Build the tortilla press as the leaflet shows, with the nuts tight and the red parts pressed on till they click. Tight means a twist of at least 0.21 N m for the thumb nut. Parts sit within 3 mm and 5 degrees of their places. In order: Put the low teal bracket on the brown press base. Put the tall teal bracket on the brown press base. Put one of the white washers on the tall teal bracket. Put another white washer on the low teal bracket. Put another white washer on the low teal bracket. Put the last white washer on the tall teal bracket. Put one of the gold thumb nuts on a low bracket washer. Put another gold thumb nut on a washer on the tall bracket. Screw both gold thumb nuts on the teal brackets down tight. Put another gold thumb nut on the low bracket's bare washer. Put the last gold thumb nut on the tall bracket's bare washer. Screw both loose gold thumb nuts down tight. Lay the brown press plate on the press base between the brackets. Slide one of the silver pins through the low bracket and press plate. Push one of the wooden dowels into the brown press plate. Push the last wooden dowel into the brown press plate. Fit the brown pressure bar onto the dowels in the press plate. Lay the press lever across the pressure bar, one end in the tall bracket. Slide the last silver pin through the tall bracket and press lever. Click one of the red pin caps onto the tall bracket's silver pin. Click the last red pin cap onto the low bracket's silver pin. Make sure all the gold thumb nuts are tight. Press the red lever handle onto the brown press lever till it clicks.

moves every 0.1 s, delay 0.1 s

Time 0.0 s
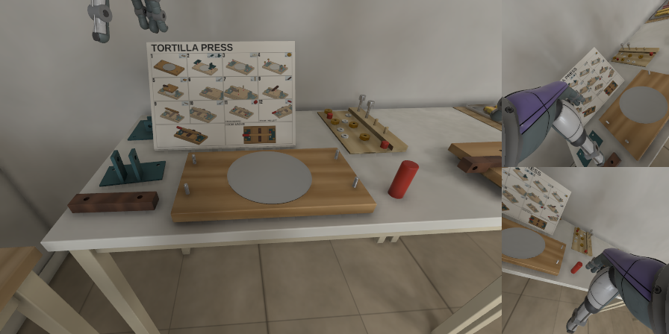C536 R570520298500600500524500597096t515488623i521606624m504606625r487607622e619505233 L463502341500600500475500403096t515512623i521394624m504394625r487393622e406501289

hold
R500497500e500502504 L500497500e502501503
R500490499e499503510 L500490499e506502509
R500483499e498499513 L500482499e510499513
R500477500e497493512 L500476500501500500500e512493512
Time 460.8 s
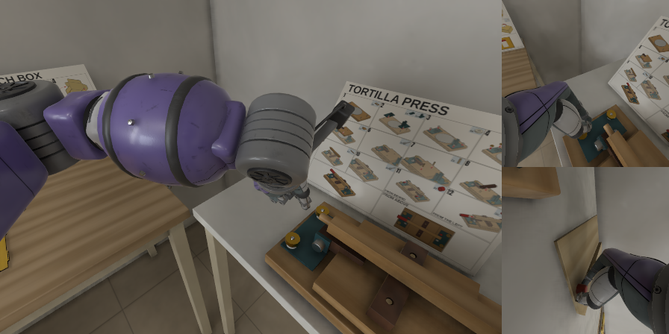C536 R652601260558567453563500577007t515530624i516559625m507544569r490540560e625532199 L525568325554584505548474416000t514461623i519450625m507456568r490459561e438526312

R500493500500499501500 L501501499499514505500i500498500
R498485501501498502500m500500497r500501498 L503502498498526509500i500498500
R493475505504493505500 L504501498499533511500i500498500
R485469510508488510500m500500497r500501498e493481473 L504500498500533511500i500498500e496491498
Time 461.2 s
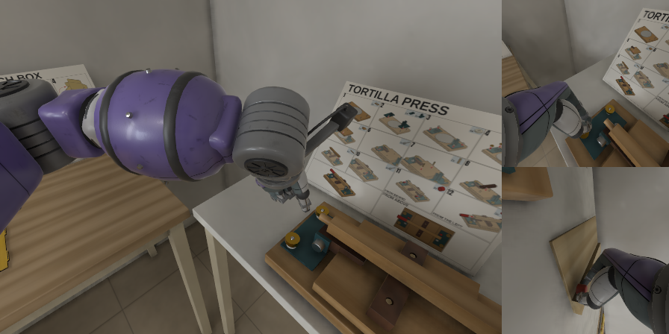C536 R651598260557568454562500578007t515530624i516559625m507544566r490541557e625531197 L526569324548587494532476408000t514461623i519450625m507456568r490459561e436525312

R474467518510485514500 L504499497502533511500i500498500
R464469525510484516500 L504499496503534511500i500498500
R459474530508483516500 L504501496505534511500i500498500
R457478533507484515500 L504501497506533510500i500498500
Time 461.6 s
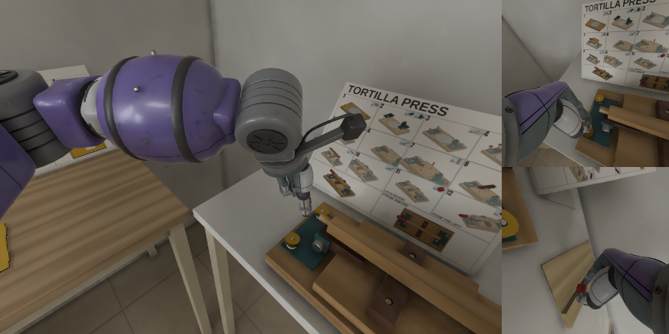C536 R640585269551583475545499590007t515530624i516559625m507544563r490542556e623524188 L527569323525594477487479403000t514461623i519450625m507456568r490459561e436523312

R456483534506485515500 L504502496507533510500i500498500
R456486534505485515500 L504502495508533509500i500498500e505496501
R454488536504485516500 L503504494509534507500i500498500e502495500
R454491536503485516500 L503505494510534506500i500498500
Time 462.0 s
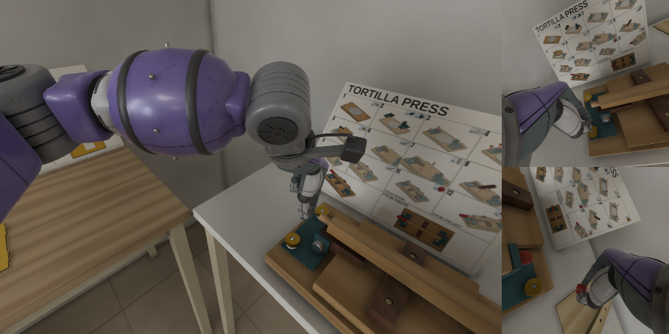C536 R620577283535594493523498597007t515530624i516559625m507544563r490542556e624526192 L528570321499598481444484419000t514461623i519450625m507456568r490459561e438521312

R455493536502485516500 L502506494511533505500i500498500
R455495537502485516500 L502507494511534504500i500498500
R455497537501486516500 L501508494511533502500i500498500
R454499537500485516500 L501510493512534501500i500498500
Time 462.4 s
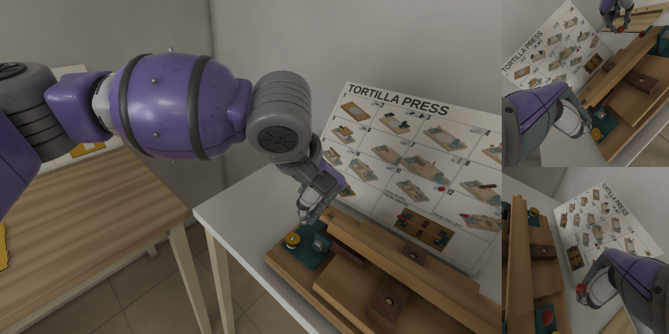C536 R600574299512599502501498600007t515530624i516559625m507544563r490542556e626531206 L528572319486599501412488453000t514461623i519450625m507456568r490459561e438521312

R455501537499485516500e497512544 L500511494512533499500i500498500e490506498
R455504537499484517500 L500512494511533498500i500498500e488506497
R456507537497483518500 L499513494511532497500i500498500
R457511537495482519500 L499514495510532496500i500498500
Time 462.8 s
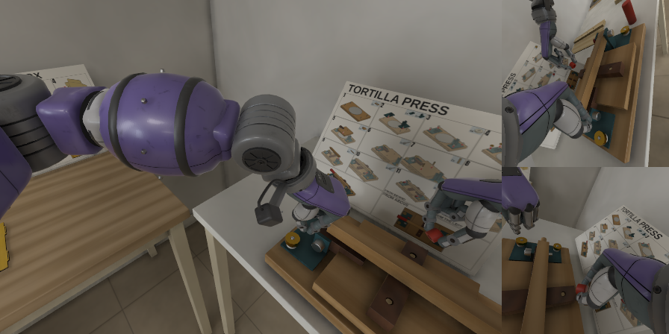C536 R578574316487599500478497597007t515530624i516559625m507544563r490542556e625537226 L529577317493597524400493500000t514461623i519450625m507456568r490459561e434525311

R457515537493481520500 L499516495509530495500i500498500
R461519534492480520500 L499515496508527494500i500498500
R470523528491480519500 L499514496506525494500i500498500
R479525521491482517500 L498513498505523494500i500498500
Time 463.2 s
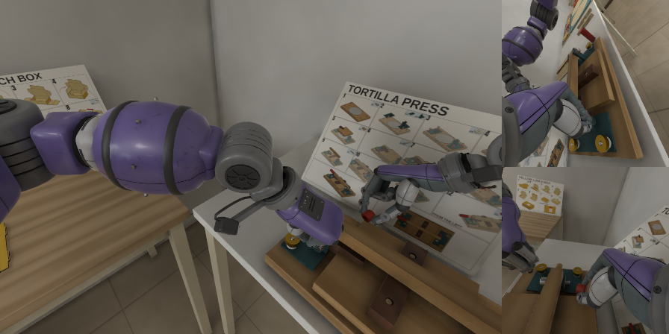C536 R557582332459588478448497585007t515530624i516559625m507544563r490542556e610550255 L529584315517591537412497547000t514461623i519450625m507456568r490459561e427533309

R488527513491484514500 L499514498505522494500i500498500
R494526507492487511500 L499514497505520494500i500498500
R499516503495493507500 L500508498503512496500i500498500
R501505501498498502500 L500502499501504499500i500498500e500500500
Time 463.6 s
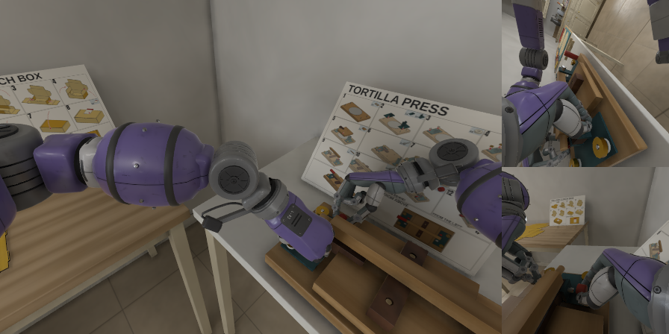C536 R552591336450576458432495573007t515530624i516559625m507544563r490542556e598555267 L530589314534587535428500570000t514461623i519450625m507456568r490459561e425538308

Li500498500
Li500498500
Li500498500
Li500498500
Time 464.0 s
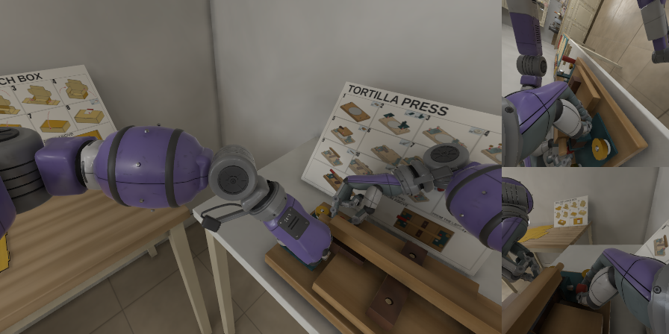C536 R552592336449574456431495572007t515530624i516559625m507544563r490542556e596555269 L530590314536587535431500572000t514461623i519450625m507456568r490459561e425538308

R500500499 L503502502
R500500498 L507506505
R499500498 L507507506
R499499498 L504504504
